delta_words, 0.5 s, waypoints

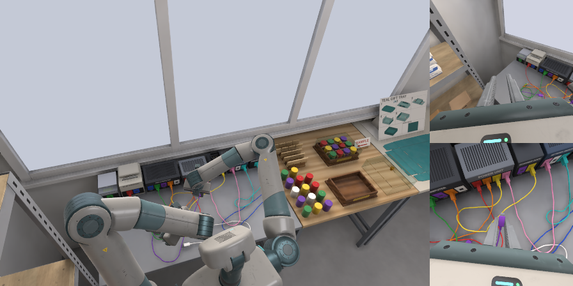R -42 1245 854, 6 94 34, 99 0 -17, 17. L -208 945 511, -75 57 33, 40 0 92, 30. Base. Camera 1348, 2 71 71, 100 -3 0

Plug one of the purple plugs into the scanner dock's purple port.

R right 101 down 20 away 127 tipaway 1 ccw 24 close 17 L right 1 tipaway 0 B500500500
